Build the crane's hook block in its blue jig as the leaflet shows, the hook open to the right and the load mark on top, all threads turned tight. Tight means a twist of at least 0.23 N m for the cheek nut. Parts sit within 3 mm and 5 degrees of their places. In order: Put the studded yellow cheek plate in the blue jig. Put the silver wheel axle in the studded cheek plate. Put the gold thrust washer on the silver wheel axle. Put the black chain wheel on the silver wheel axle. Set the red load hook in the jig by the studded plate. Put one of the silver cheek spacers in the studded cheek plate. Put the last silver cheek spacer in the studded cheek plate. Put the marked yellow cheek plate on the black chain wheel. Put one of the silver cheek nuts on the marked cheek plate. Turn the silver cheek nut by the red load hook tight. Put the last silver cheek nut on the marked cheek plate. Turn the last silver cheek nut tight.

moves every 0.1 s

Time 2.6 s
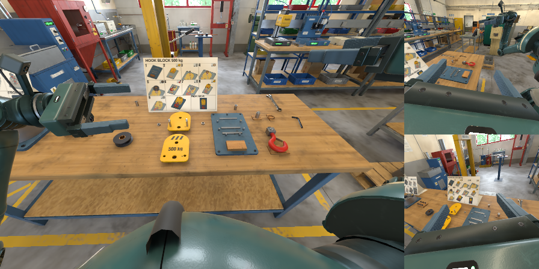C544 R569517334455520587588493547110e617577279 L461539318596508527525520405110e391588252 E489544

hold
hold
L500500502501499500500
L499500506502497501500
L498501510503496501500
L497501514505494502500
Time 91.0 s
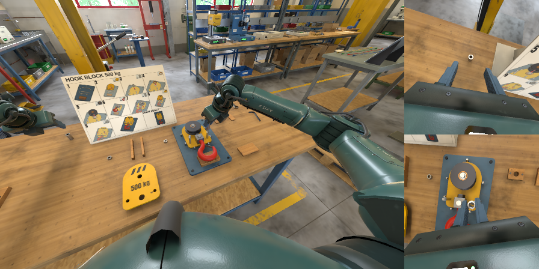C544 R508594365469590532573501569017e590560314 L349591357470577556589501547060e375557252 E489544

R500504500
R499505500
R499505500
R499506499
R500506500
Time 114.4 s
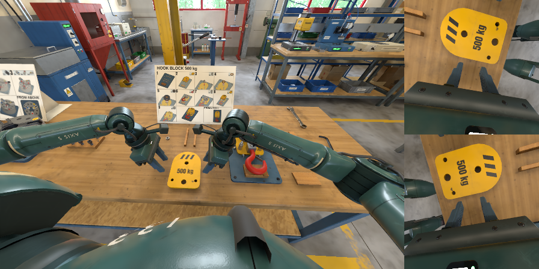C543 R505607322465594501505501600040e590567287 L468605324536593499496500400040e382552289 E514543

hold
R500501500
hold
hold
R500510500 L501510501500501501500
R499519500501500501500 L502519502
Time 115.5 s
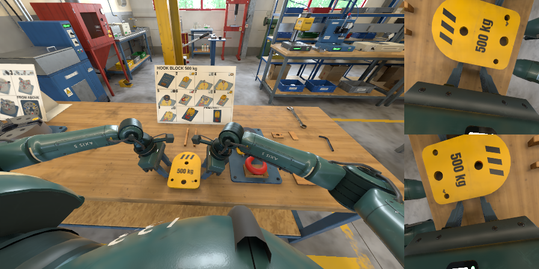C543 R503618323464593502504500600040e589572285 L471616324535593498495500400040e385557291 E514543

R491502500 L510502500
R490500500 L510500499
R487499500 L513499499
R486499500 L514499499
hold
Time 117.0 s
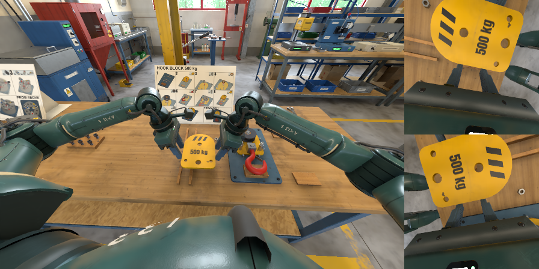C543 R517598331468595501504500600040e594561287 L486596332531595498496499400040e398558306 E514543

R520494517 L549495517
R520497517 L549496517
R520496516 L549495517
R520496516 L549495516501500495500
R520497516 L549495517
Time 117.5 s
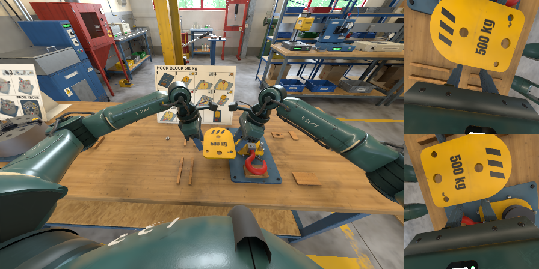C543 R536598341467595501505500600040e601559284 L505597342531595497495499400040e417561318 E514543

R521497517 L549495517
R520497517 L549495517
R520496517 L548495517
R520497517 L548495517
R521497517 L548494517
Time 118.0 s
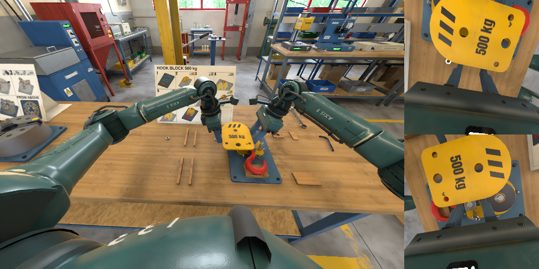C543 R555598351467594502505500600040e604557282 L524597352532595497495498400040e437560324 E514543

R521498517 L548495517
R520500517 L548496517
R518502516 L545499516
R509505511 L536502511
R498507506 L525504505502499496500
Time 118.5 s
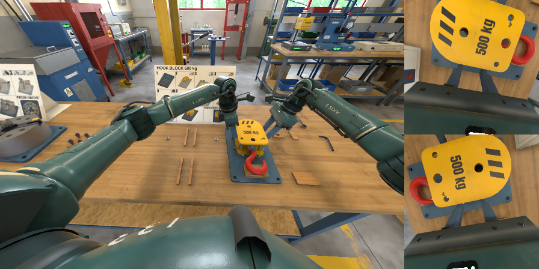C543 R570600359466594502506500600040e603554284 L539600360532595497495498400040e456558325 E514543

R490505502 L517502502
R488502501 L515499501
R487500500
R486499500500497503500 L513495499
R485498499
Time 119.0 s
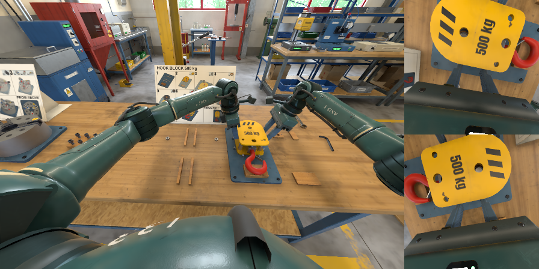C543 R572602360467594502506500600040e602555284 L541602361532595497495499400040e459558325 E514543

hold
hold
R485499499
R484500500 L511495499501498495500
R484501500500496504500
R484501500
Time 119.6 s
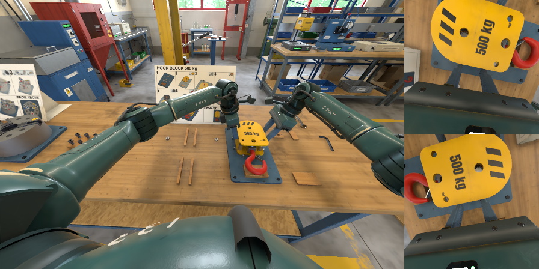C543 R572604360467594502505500600040e601555284 L541602361532595498496499400040e459558324 E514543

R485502500 L511496498501498496500
R485502500 L511498498
R484502499 L511500498
R484502499 L511500499
R485502499 L511500499
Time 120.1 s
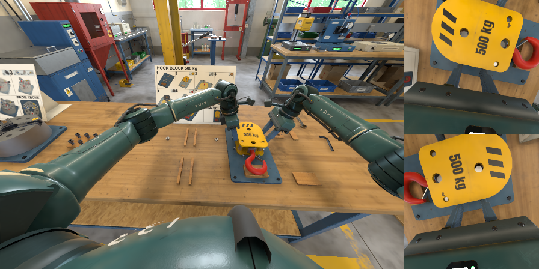C543 R571606360467594502505500600040e601556285 L541604361532595498496499400040e459559324 E514543

R485503499 L511500498
R485502499 L511500498
R485501500 L511500499
R486501500 L511500499
R486502499 L512501498
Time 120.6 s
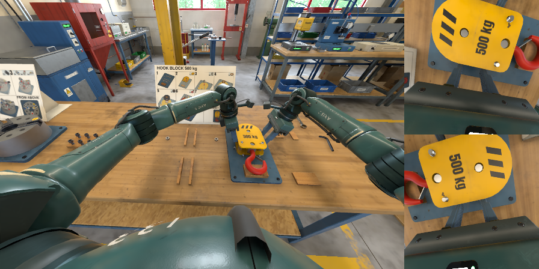C543 R571609360466594502504500600040e600557285 L541606361532595498497499400040e458560324 E514543

R486503499 L512501498
R486504499 L512501498
R486503500 L511500498
R486503500
hold
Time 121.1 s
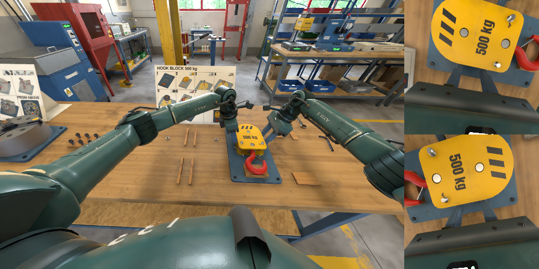C543 R571610360466594502504500600040e600558285 L541607361533594499497500400040e458561324 E514543

R501500500500500500500 L500500500500500500500
hold
hold
hold
L500500501
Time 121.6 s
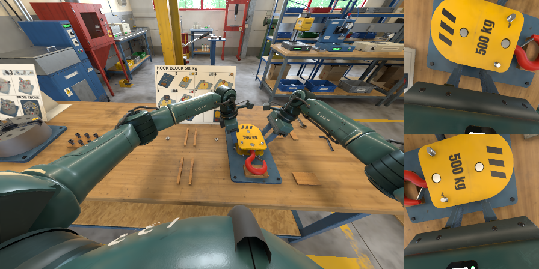C543 R571610360466594502504500600040e600558285 L541607361532595499496500400040e458561324 E514543

hold
R503500500 L497500500
R508500500 L492500500
R509494500 L491495501
R505486500 L495486500
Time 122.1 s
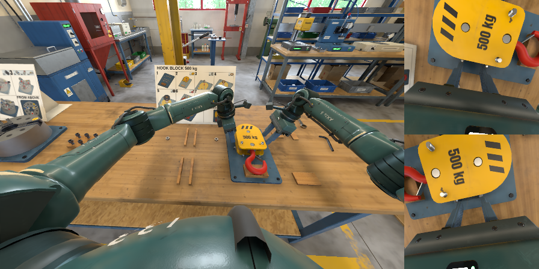C543 R574608360466594502504500600040e601557284 L538606361533594499497500400040e456561324 E514543

R501478500500502500500 L498478500500498501500
R500474500500505500500 L498475500499495502500
R502474499500511500500 L491475502498490503520
R503477497501517500500 L479480503498484504500
R507478493501523501500 L465486505497480505500
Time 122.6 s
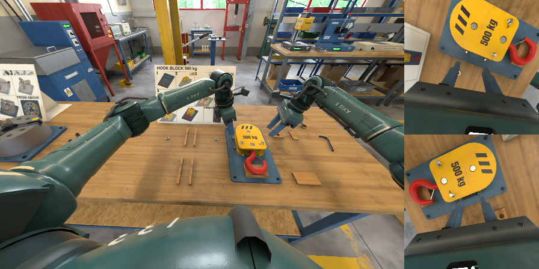C543 R575596359467594509524499597040e606553282 L532594362528596502515497401056e453555326 E514543

R511480487501528501500 L455492506497478506500
R516484479501531501500 L449496507497479506500
R520488472501533502500 L447499506497480506500
R525493466500533502500 L447501505496481505500
R528497461500533502500 L447501505497481505500
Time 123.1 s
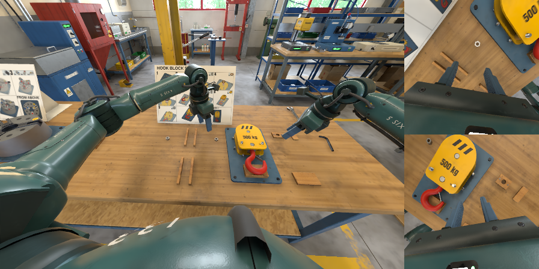C543 R585589345476593528573499568040e623553263 L504593366517598504551495414060e434554325 E514543

R529500458500533501500 L447501506497481506500
R529500457501532501500 L447500505497481506500
R529500458501531501500 L447500505497481505500
R527500461500529501500 L447501505497481505500
R523500467500525501500 L450506505496481506500
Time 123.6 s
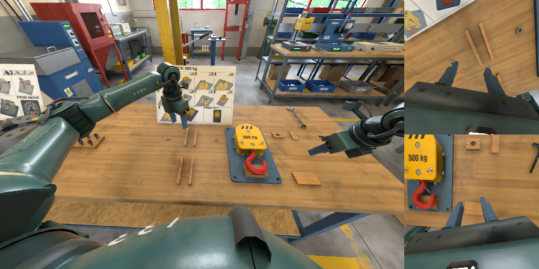C543 R601589323494592538598499517040e634550237 L476593369506600503578497438060e418553320 E514543

R519500473500520501500 L456514505496480506500
R514501480500515501500 L464524504498484505500
R510501486500511501500 L474533502
R506500492500506500500 L484534501
L493525500
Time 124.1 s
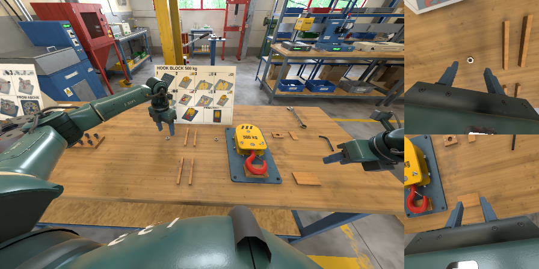C543 R606589315502592540600500496040e636547225 L461608370500600500588500453060e410556316 E514543

L498514500
L500507501500500500500
L500504500
L500502500
L500501500
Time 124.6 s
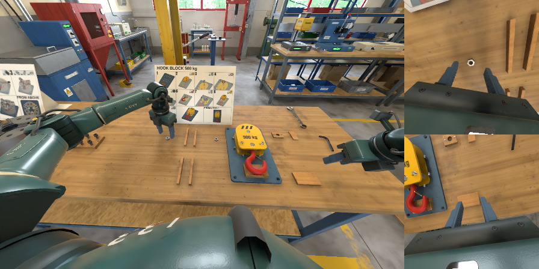C543 R606589315502592539600500496040e636547225 L461611370500600500588500453060e410558315 E514543

R500500499
hold
hold
hold
L500503501500503500476
L500506501500505500500
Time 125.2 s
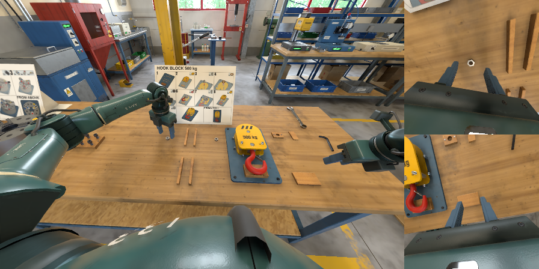C543 R606589315501592539600500496040e636547225 L461611370500600500587500451056e410558315 E514543

L500509502500506500500
L500510502500506500500
L499510501500505500500
L499510500
L500509500
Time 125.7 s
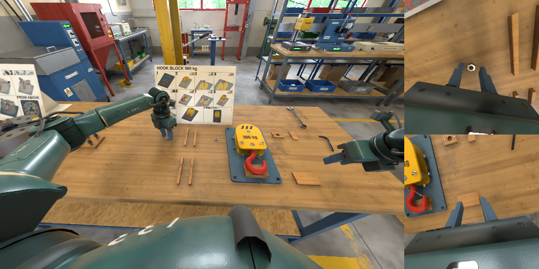C543 R606589315502592539600500496040e636547225 L461616371500600500583500444036e411560315 E514543

L500507500
L500504500
hold
hold
L500500500500500500477
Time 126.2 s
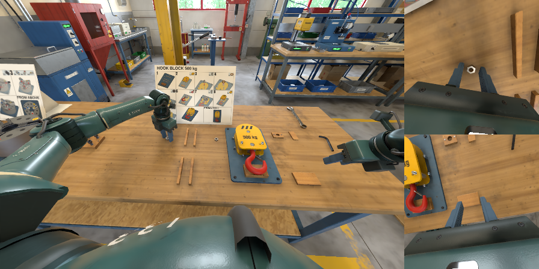C543 R606589315502592539600500496040e636547225 L461618371500600500583500444036e411560315 E514543

hold
hold
hold
hold
hold
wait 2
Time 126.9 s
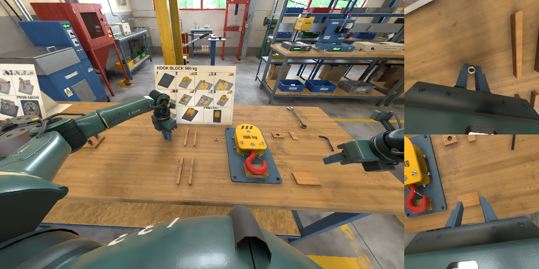C543 R606589315501592539600500496040e636547225 L461618371500600500583500444016e411560315 E514543

L500493501500498500500
L500486501500495500500
L501481500500490500500
L502480499500484500500
L504477499500478500500
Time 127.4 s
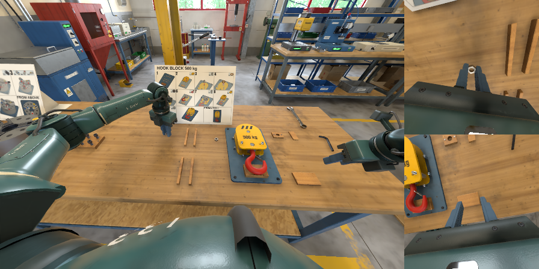C543 R606589315502592539600500496040e636547225 L461610371500600500592500460016e411558315 E514543

L506474499500473500500
L510474498500469500500
L515475497501467500500
L523478494501466500500
L530481492501466500500
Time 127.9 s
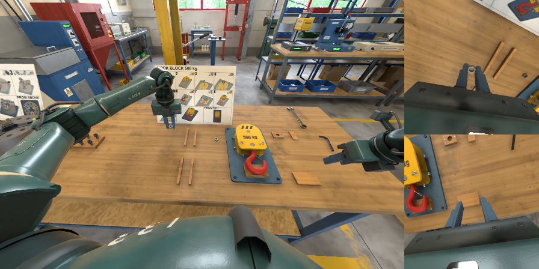C543 R606589315502592539600500496040e636547225 L470597369501600501598499518016e414555318 E514543

L537488491501466500500
L542495490501466500500
L545499489501466500500e529499511
L547499489501466499500e531496511
L547499489501466499500
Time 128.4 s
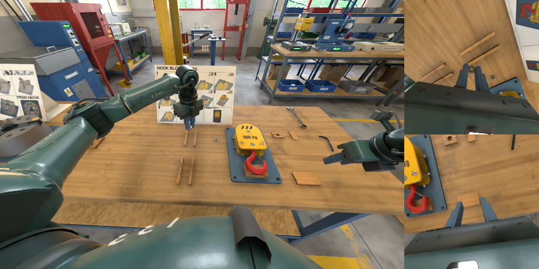C543 R606589315502592539600500496040e636547225 L493594363500600501569499572016e428555324 E514543

L547500488501466499500e535499508
L544500489501468499500e533494507
L539500490501471499500e530494505
L532500492501476499500e528499503
L526500493500481500500
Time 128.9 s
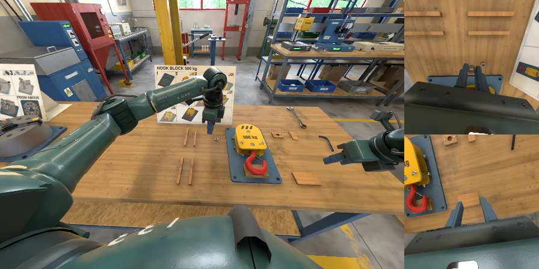C543 R606589315502592539600500496040e636547225 L513594358500600502524498597016e445553326 E514543

L518500495500486500500
L512500497501491499500
L506500499
L502500500500499500500
hold
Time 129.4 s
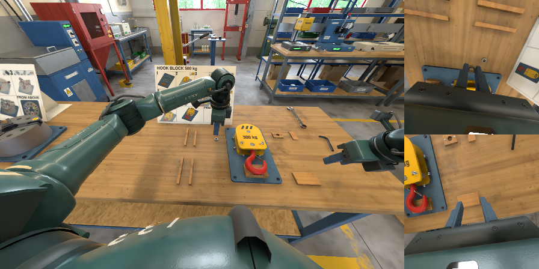C543 R606589315502592539600500496040e636547225 L518594357500600502513498599016e450554326 E514543

hold
B500500499
B500500489
B499500472
B499499455
B498499445
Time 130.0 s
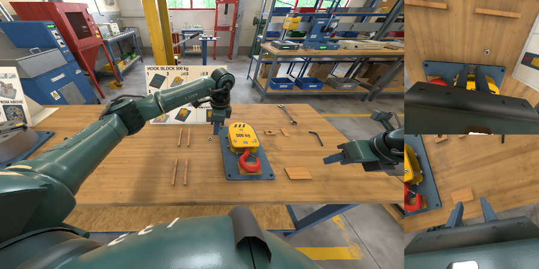C543 R606589315502592539600500496040e636547225 L518594357500600502513498599016e450554326 E514543

B498499445
B499499454
B500500471
hold
R499500501
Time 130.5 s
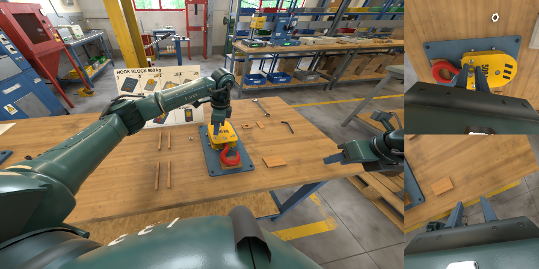C543 R606589315501592539600500496040e636547225 L518594357500600502513498599016e450554326 E514543

hold
hold
hold
hold
L499504500
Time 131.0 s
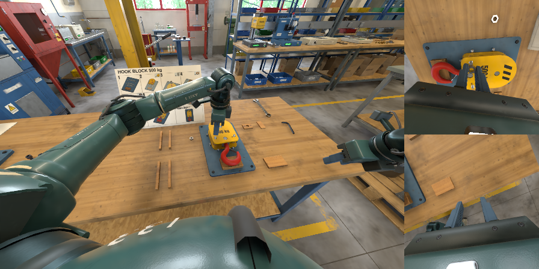C543 R606589315502592539600500496040e636547225 L518595357500600502513498599016e450554326 E514543

L499508501
L500509501
L500507500500501500500
L500505500
hold
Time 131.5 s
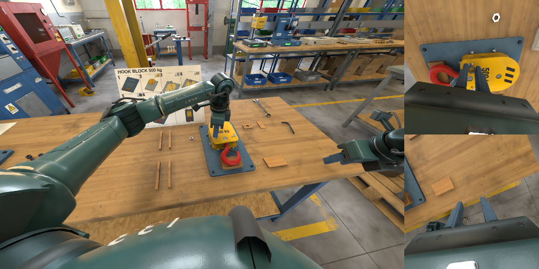C543 R606589315501592539600500496040e636547225 L518598357500600502514498599016e450555326 E514543

hold
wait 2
L500501500500498500500
L500501500500496500500
L501502499500492500500
L501503499500489501500
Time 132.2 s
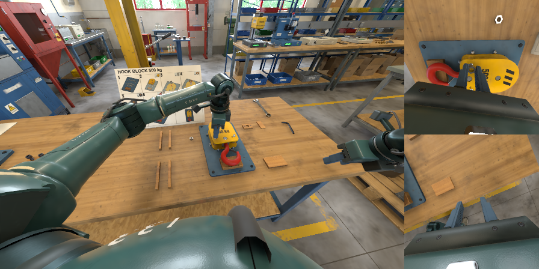C543 R606589315502592539600500496040e636547225 L518599357500600502505498600016e450556326 E514543

L501504499500489501500
L501505500500492501500
L500505500500495501500
L500505500
L500506500
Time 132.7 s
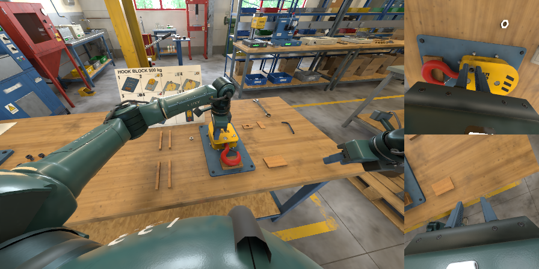C543 R606589315502592539600500496040e636547225 L518601357498600501494499600017e452557326 E514543

L500506500
L500500500
hold
hold
hold
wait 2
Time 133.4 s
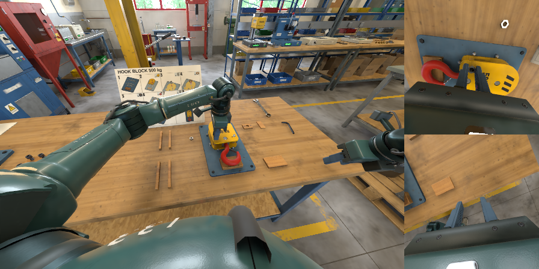C543 R606589315501592539600500496040e636547225 L518601356498600501495498600016e451557326 E514543

L500501501500503500500
L500502501499511500500
L500504501499522500500
L500505501499534500500
L500506501498543501500
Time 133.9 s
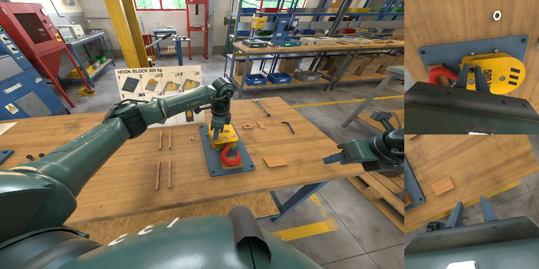C543 R606589315502592539600500496040e636547225 L518602357499600501525499597016e451556326 E514543

L500505501498547501500
L500505501498547501500
L500505501498547501500
L500505501498547501500
L500505501498547501500
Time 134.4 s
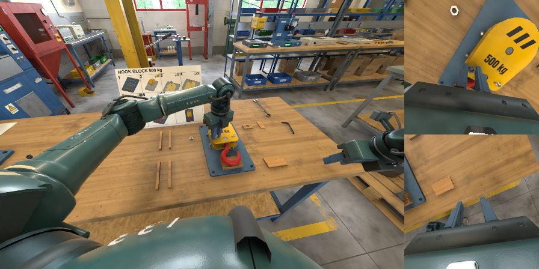C543 R606589315502592539600500496040e636547225 L518602357498600501590501545016e451554327 E514543

L500505501498547501500
L500505502498547501500
L500505502498547501500
L500505502498547501500
L501505502499547501500
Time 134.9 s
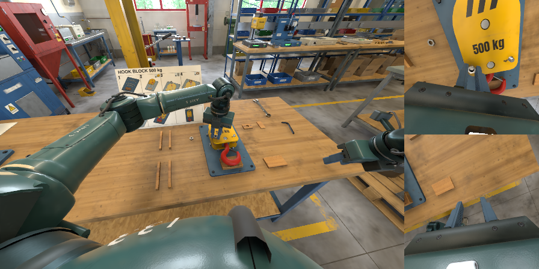C543 R606589315502592539600500496040e636547225 L518602357498600501592502461016e450551327 E514543

L501504502499547501500
L501504502498547501500
L501504502498547501500
L501504502499547500500
L501503502499547500500
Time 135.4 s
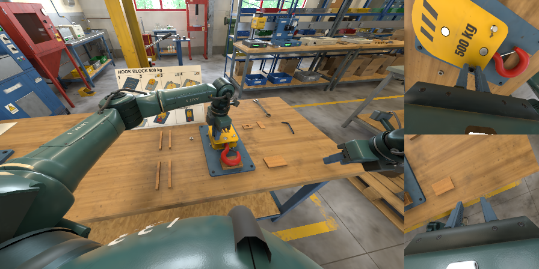C543 R606589315502592539600500496040e636547225 L518602357498600501531502405016e450549327 E514543

L501503501498547501500
L501504501498547501500
L501503501498547501500
L501503501498548500500
L501503501498548500500
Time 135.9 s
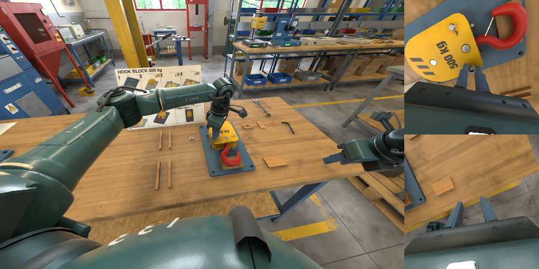C543 R606589315502592539600500496040e636547225 L518602356498600501448500415016e450548328 E514543

L501503501498547501500
L500503501498547501500
L500503501498547501500
L500503501498547501500
L500503501498547501500
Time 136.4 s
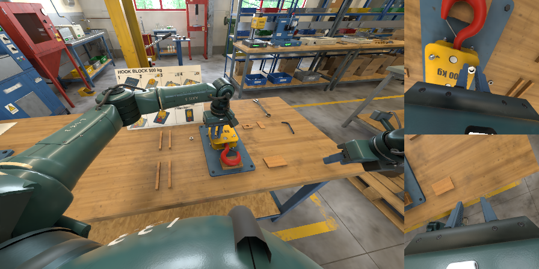C543 R606589315502592539600500496040e636547225 L518602356498600501401499484016e450546328 E514543

L500503501498547501500
L500503501498547501500
L500503501498547501500
L500503501499547501500
L500504501499542501500
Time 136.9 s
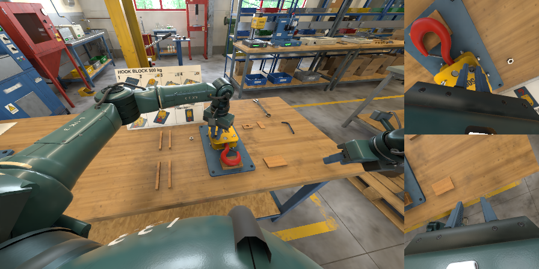C543 R606589315502592539600500496040e636547225 L518602356499600501424498565016e449545328 E514543

L500504501499524501500
L500504501500508501500
hold
hold
L500500501500500500500
hold
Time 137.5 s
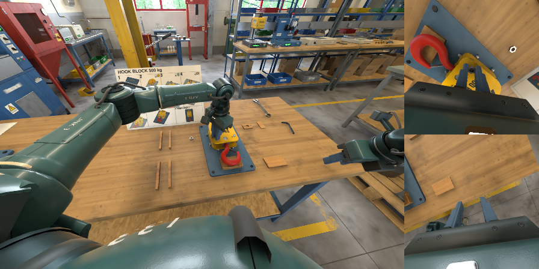C543 R606589315502592539600500496040e636547225 L518602356499600501439498579016e450545328 E514543

hold
hold
L500500501500500500510
L500500501500500500509
hold
hold
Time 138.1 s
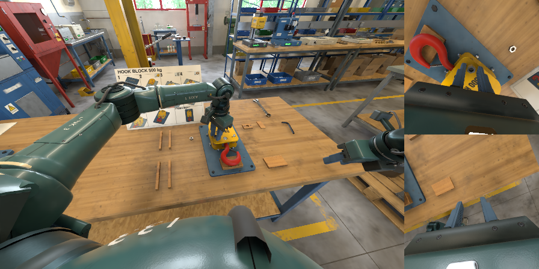C543 R606589315502592539600500496040e636547225 L518602357499600501439498579025e449545328 E514543

L500501499500496500500
L500502500501476500500
L500503502502454500500
L500502502502443499500
L500500500502441499500
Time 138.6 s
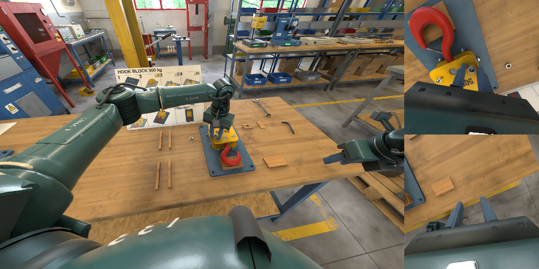C543 R606589315502592539600500496040e636547225 L518603357498600501411498545025e450546328 E514543

L500500500502441499500
L500500500502441499500
L500500500502441499500
L500499500503441499500
L501499500503441499500
